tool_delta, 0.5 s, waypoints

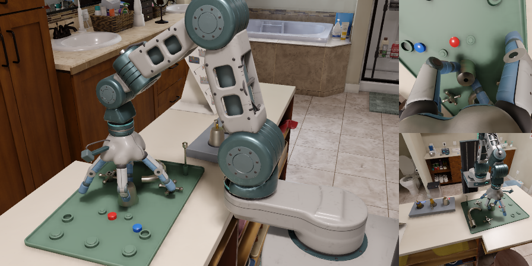R -182 548 828, 0 100 0, -5 0 100, 37, tips 0 -28 156, 109 0 149, 0 28 156, -109 0 150. Base. Camera 589, 0 43 90, 100 1 0

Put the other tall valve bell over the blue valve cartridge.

R489513413500500500485t500509496i489500506m500483493r510500505 B500500500
